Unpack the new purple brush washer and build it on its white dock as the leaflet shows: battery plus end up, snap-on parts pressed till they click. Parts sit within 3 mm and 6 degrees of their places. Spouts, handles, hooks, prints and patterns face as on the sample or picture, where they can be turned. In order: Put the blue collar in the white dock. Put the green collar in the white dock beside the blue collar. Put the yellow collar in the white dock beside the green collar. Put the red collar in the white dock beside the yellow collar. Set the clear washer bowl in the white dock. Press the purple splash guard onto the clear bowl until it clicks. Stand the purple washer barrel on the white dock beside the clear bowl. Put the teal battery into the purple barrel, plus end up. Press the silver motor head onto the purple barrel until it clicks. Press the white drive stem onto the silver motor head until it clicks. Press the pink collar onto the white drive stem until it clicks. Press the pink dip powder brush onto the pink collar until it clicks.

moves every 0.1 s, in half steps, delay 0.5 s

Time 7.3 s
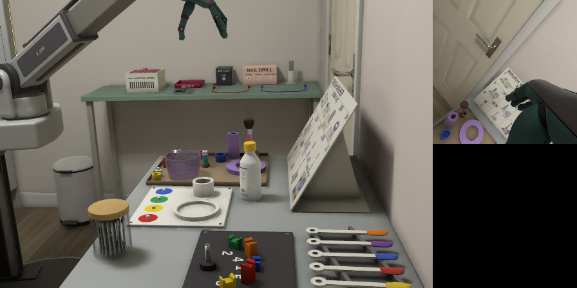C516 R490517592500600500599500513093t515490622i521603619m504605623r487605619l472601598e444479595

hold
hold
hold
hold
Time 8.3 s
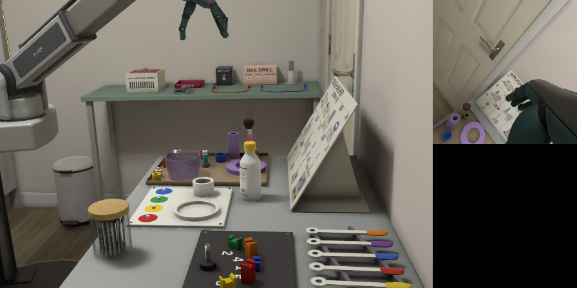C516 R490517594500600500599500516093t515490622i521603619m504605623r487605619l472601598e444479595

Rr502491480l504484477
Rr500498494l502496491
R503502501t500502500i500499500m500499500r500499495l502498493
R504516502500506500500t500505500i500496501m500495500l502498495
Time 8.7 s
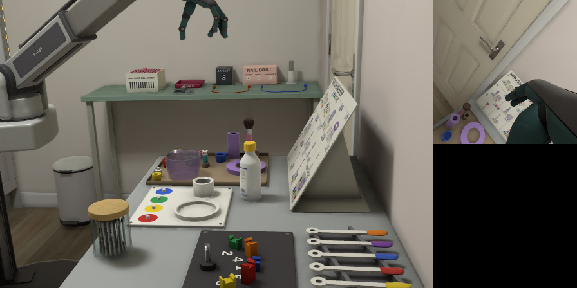C516 R490517594500600500599500516093t515490622i523603619m506605623r490540600l477551598e444479595

R506536506500516500500t500508500i500493502m500492500
R508560512500524500500t500510500i500491503m500490500
R510576515500532500500t500511500i500492503m500489500
R511584514500534500500t500511500i500491502m500489500
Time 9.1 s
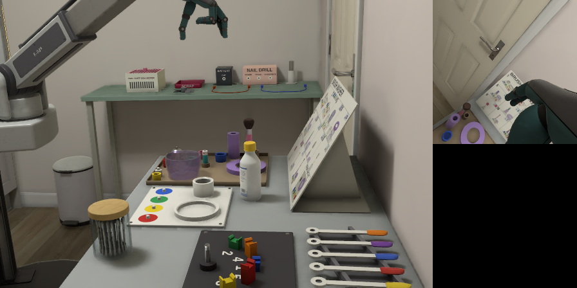C516 R490517594500600500599500516093t515490622i523603619m506605623r491532581l480534575e444479595

R511586514500536500500t500511500i500492501m500489500
R511586514498536501500t500509500i500490501m500489500
R511586514498536501500t500507500i500490500m500495500
R511586514499536498500t500505500i500496500m500495500
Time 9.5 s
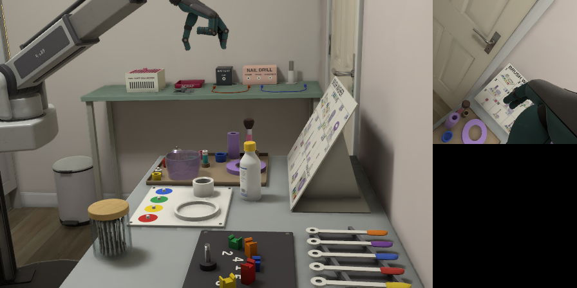C516 R491528596500600501600500499078t515501622i523594622m506594623r491532579l481532571e443490601

R511584514499534498500t500504500i500498500
R511586514498534501500t500499500i500498500
R513586516500536500500t499500500
R511586514500536500500t500500499i500501500m500498500
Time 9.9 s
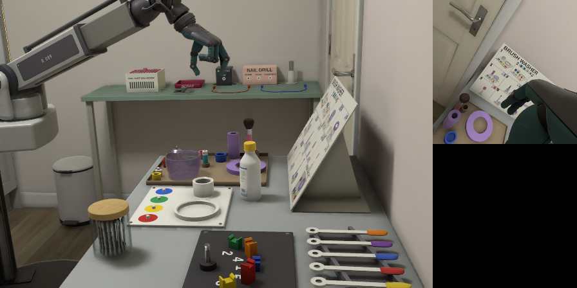C516 R493547598500600501596501472054t515513622i523582623m506581623r491532579l481532571e444506610

R510586515500536500500t501512498i500496500m500493499r500499497l501500498
R511582514500534500500t500501500i500499500m501500500r500500499l501500500
R510576512498532501500t500505499i500498499m500498499r500499499l501500499
R508558509498524501500t499495501i500501500m500504500r500500501l501500501
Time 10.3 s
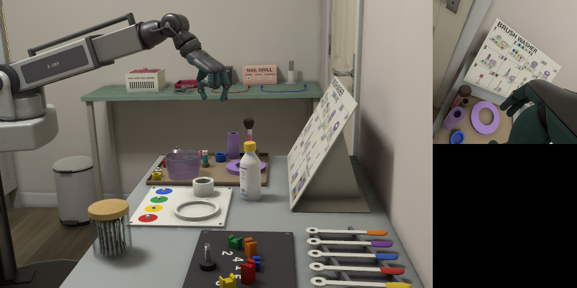C516 R496566601500600501585500448049t515515622i523579623m506579623r491532579l481532571e447522619

R504540507500516500500m500502500
R502520503500508500500
hold
hold
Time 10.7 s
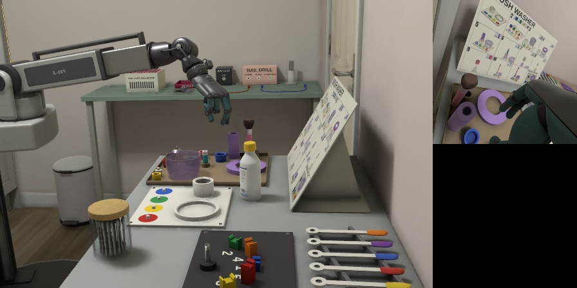C516 R498583604500600500570500428042t515520621i523577623m506576623r491531578l482532570e452537627

hold
hold
R501518502
R502538503
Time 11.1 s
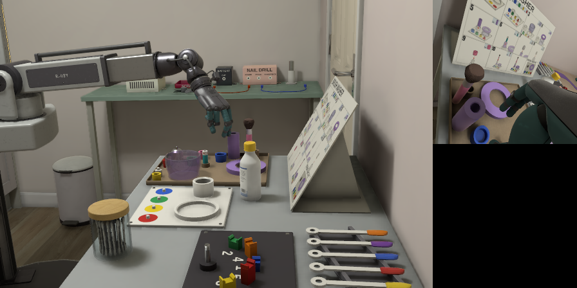C516 R498589605500600500564500423046t515517622i523578623m506578623r491531579l482532571e453541629

R502550503
R501556502
R500550500
R500542500
R500534500
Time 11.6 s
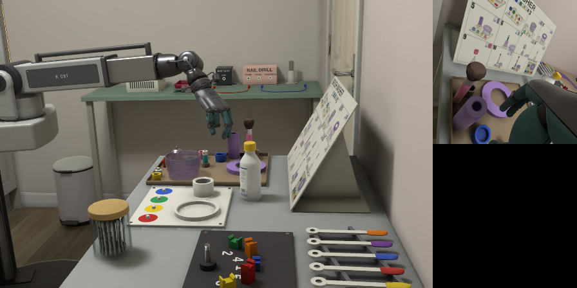C516 R498592605500600500564500423046t515517622i523578623m506578623r491531579l482532571e453544629

R500528500
R502516499
hold
hold
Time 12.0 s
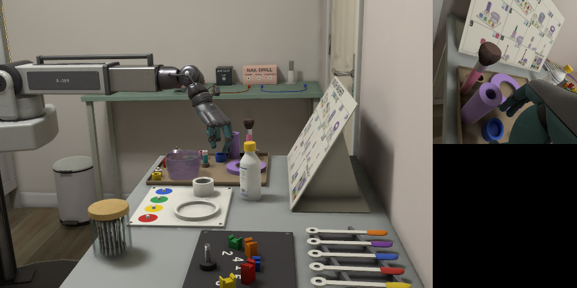C516 R498603605500600500564500423046t515517622i523578623m506578623r491531579l482532571e453553629

hold
Rt500504500i500496500m500497500
Rt500508500i500493500m500494500
Rt500511500i500490500m500491500
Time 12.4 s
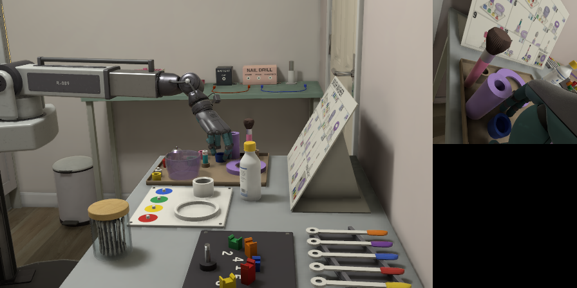C516 R498607605500600500564500423046t515517622i523578623m506578623r491531579l482532571e453556629

Rt500511500i500491500m500489500
Rt500509500i500493500m500490500
Rt501502499i500496500m500499500r500500499
Rt501510496i500494499m500498498r500499497l501500498
Rt502518494i499491498m500494497r500499496l502499496
R500500500t502519494i499490498m499492497r500499496
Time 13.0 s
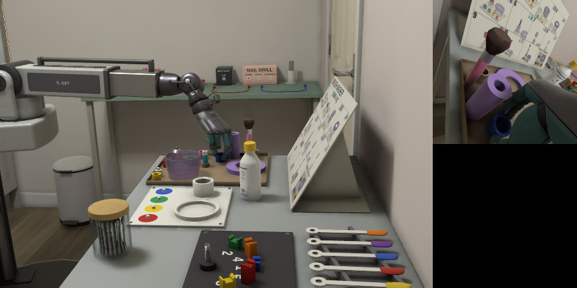C516 R498607605500600500564500423030t515525623i523570623m506570623r491531579l482532571e453556629

R500494500t502519494i498488497m499490497r500499496l502499496
R501482502r500499496l502499496
R503464501r500499496l501499496
R498442494r500499496l501499496
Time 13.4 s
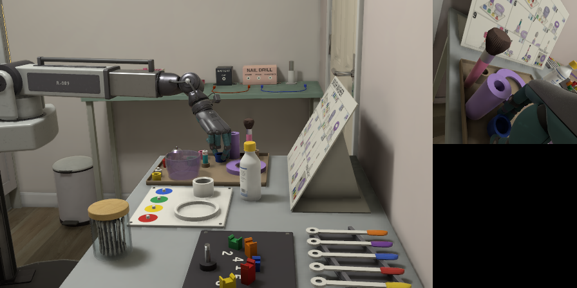C516 R498607605500600500564500423028t515526622i524568623m506569623r491531577l482531569e453556629

R493418485r500499496
R481418467r500499496l501500498
R467438442r500499496
R456466421
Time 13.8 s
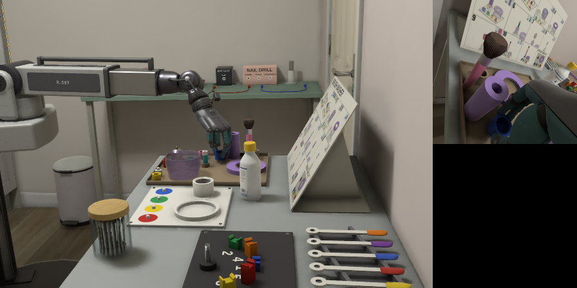C516 R498603605500600500564500423026t515526622i524567623m505568623r491530573l484530563e453553629

R452488415r500500496l500501499
R450500411
R450504411
R448504409r500500497l500501499
